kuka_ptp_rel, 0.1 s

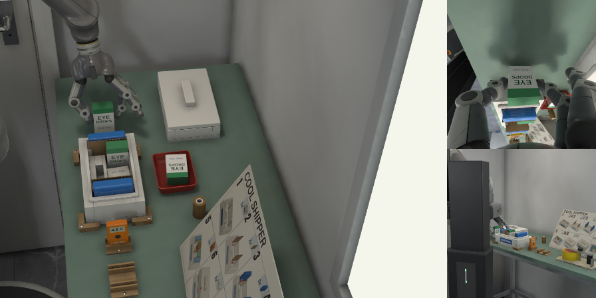R joints -58 58 -47 115 27 45 8, 492 63 78, -7 -33 -94, 86 -49 10, 49, tips 0 -37 176, 30 95 176, 0 35 178, -30 94 176. Torso joints 873. Base. Camera -331 -1225 1394, 51 51 -69, 74 -67 4

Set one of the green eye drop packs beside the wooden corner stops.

PTP_REL {A1 0.21, A2 0.35, A3 0.32, A4 -0.17, A5 0.30, A6 -0.28, A7 0.05}
GRIP(34.2)
